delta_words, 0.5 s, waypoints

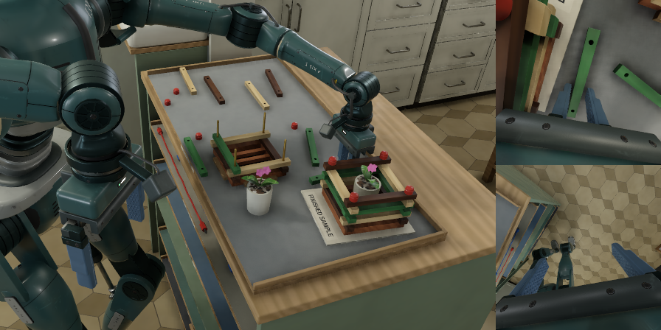R -145 490 467, 0 100 0, -32 0 -95, 110. L 265 748 976, 1 100 0, -39 1 92, 26. Base. Camera 781, 3 61 79, 100 -5 0

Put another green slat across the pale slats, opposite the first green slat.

R right 1 L left 1 down 4 away 1 tipaway 1 close 26 B500500500
